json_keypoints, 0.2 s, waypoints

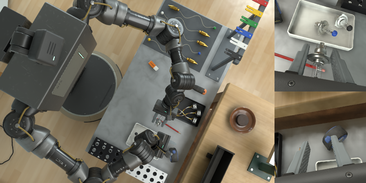R 671 -84 123, 69 8 -72, 11 -99 0, 41. L 558 -2 92, 4 -70 -72, -100 -6 0, 41. Base. Camera 438 -36 1436, -3 9 -100, 88 48 1
{"right": {"points": [588.3, -94.0, 209.3, 667.9, -54.1, 123.3, 674.6, -114.8, 123.1]}, "left": {"points": [553.4, 82.0, 177.6, 527.5, -3.5, 91.9, 588.3, 0.0, 91.6]}, "base": [0.0, 0.0, 0.000]}

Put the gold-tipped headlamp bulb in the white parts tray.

{"right": {"points": [581.5, -151.9, 208.8, 660.9, -112.2, 122.5, 667.5, -172.9, 122.3]}, "left": {"points": [565.8, 23.7, 178.3, 556.6, -62.6, 92.3, 601.9, -55.2, 92.3]}, "base": [-0.1, 0.0, 0.000]}
